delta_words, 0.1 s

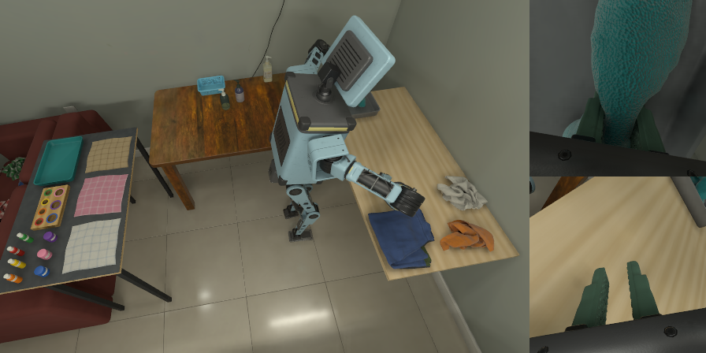R 561 1326 859, -13 54 83, 34 -76 55, 21. L 546 1346 1521, 0 100 1, -16 -1 99, 22. Base. Camera 2207, -3 83 55, 100 4 0

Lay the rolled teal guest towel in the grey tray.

R right 0 L left 1 down 13 away 6 tipaway 0 close 3 B500500500
